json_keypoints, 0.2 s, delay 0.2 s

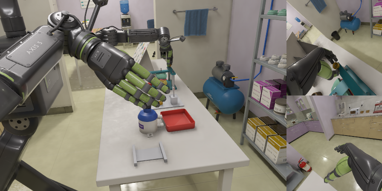R 418 -344 328, 73 18 -66, 24 -97 0, 96, tips 15 -12 123, 21 106 124, 4 106 125, -13 107 122, -28 104 102. L 654 482 123, 0 1 -100, -34 -94 -1, 27, tips 15 -26 124, 25 -67 125, 5 -68 126, -9 -42 62, -21 -41 56. Base. Camera 355 -784 497, 9 91 -41, 99 -13 -6
{"right": {"points": [330.3, -366.4, 407.0, 404.0, -288.0, 328.4, 432.3, -400.5, 328.4], "thumb": [15.0, -12.0, 123.1], "index": [21.1, 105.7, 124.2], "middle": [4.0, 106.4, 125.3], "ring": [-12.5, 106.7, 121.6], "little": [-28.1, 104.4, 102.2]}, "left": {"points": [653.4, 481.4, 242.5, 645.7, 460.4, 122.3, 661.8, 504.5, 122.8], "thumb": [14.6, -25.6, 124.3], "index": [25.2, -67.4, 124.8], "middle": [4.8, -67.7, 125.6], "ring": [-9.5, -42.1, 62.2], "little": [-21.4, -40.8, 56.2]}, "base": [0.0, 0.0, 0.000]}

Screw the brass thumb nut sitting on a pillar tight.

{"right": {"points": [330.4, -366.5, 406.8, 404.2, -288.0, 328.3, 432.5, -400.5, 328.2], "thumb": [14.9, -12.0, 123.1], "index": [21.1, 105.6, 124.2], "ring": [-12.6, 106.7, 121.6]}, "left": {"points": [653.5, 481.1, 242.7, 650.2, 472.2, 122.6, 657.5, 492.1, 122.8], "thumb": [20.2, -42.2, 121.3], "index": [17.4, -58.9, 123.3], "middle": [2.6, -54.2, 123.1], "ring": [-9.5, -42.1, 61.8], "little": [-21.2, -40.8, 56.2]}, "base": [0.0, -0.1, 0.000]}
